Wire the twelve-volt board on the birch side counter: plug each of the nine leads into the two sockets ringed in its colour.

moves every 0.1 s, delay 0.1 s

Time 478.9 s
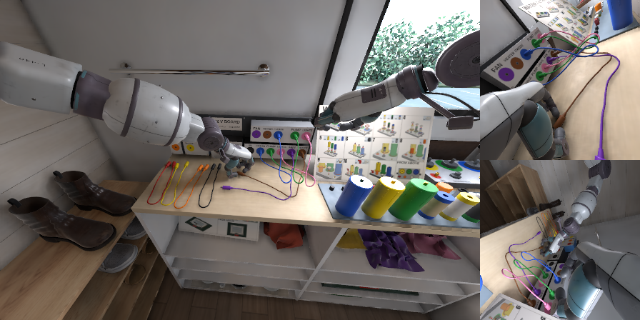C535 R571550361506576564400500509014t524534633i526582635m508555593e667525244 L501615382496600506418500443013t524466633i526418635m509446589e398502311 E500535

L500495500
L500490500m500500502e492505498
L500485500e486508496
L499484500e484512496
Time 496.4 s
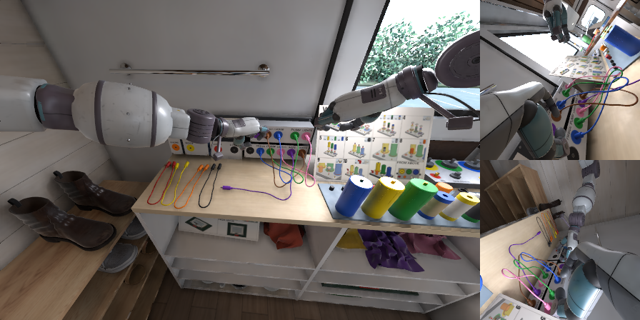C535 R571550361506576564400500509014t524534633i526582635m508555593e667525244 L515581391528578555416548476013t525466633i526418635m509446593e381514306 E500535

L489513484497482507500
L489513484496482508500e512482502
L489514484496482508500e512488504
L490513484496482507500e514491506
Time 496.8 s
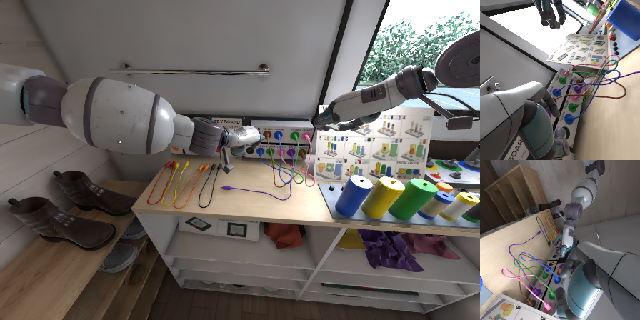C535 R571550361506576564400500509014t524534633i526582635m508555593e667525244 L509587384506582556420538453013t525466633i526418635m509446593e384507305 E500535

L490513484495481506500e513498508
L490513485495481506500e512506510
L489514485494482507500
L489514485494482506500
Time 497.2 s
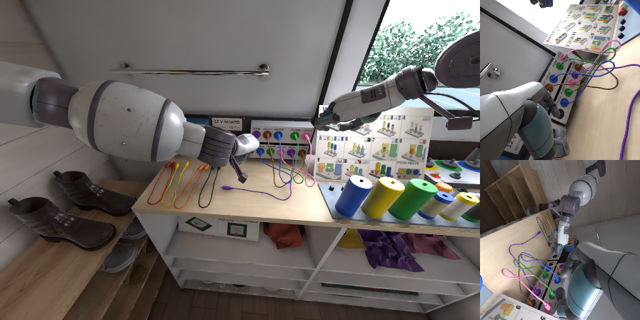C535 R571550361506576564400500509014t524534633i526582635m508555593e667525244 L502593377483586548434527430013t525466633i526418635m509446593e390507308 E500535

L489513486494481506500
L490514486494481505500
L490514486494482505500e524497511
L489514486493482505500e523497510
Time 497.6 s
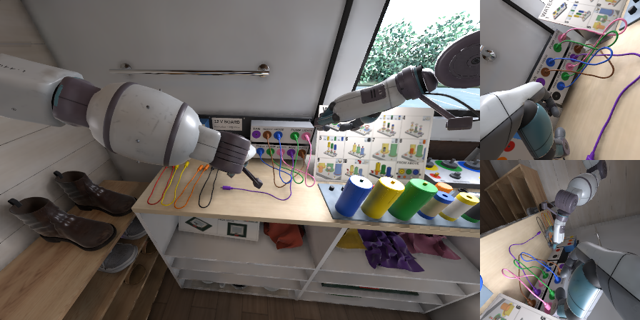C535 R571550361506576564400500509014t524534633i526582635m508555593e667525244 L497598371468587537451518415013t525466633i526418635m509446593e395507311 E500535

L489514486493482504500e520498509
L489513487493482503500
L491512489494485503500
L492510492495487503500
